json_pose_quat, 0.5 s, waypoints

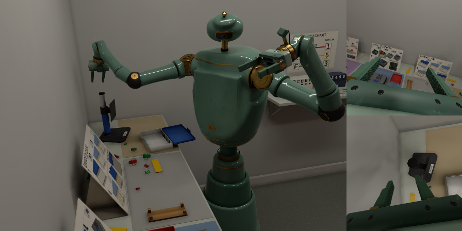R 374 -693 1191, 1 -34 -94, -93 35 -14, 51. L 394 388 1403, 88 -37 -29, -40 -91 -5, 110. Base. Camera 1278 972 1658, -62 -69 -36, -73 68 -5
{"right": {"position": [0.374, -0.693, 1.191], "rotation": [0.092, 0.552, -0.816, 0.149], "gripper": 0.051}, "left": {"position": [0.394, 0.388, 1.403], "rotation": [0.102, 0.783, -0.182, 0.587], "gripper": 0.110}, "base": [0.000, 0.000, 0.000]}

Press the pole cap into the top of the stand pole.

{"right": {"position": [0.401, -0.674, 1.237], "rotation": [0.017, 0.562, -0.803, 0.199]}}
